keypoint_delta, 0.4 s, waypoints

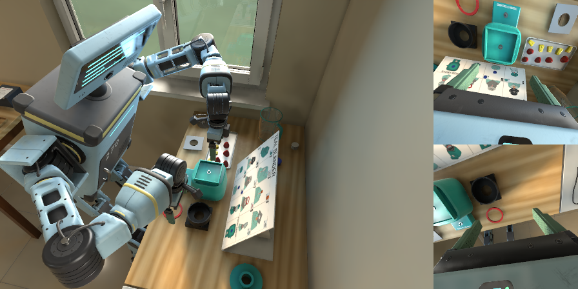R -123 809 459, 0 100 0, -25 0 -97, 110. L 11 757 686, 1 100 0, 25 0 97, 110. Base. Camera 1005, 1 74 68, 100 -1 0

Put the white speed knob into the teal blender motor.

R499500499 L499499499500501500500501500 B591486417
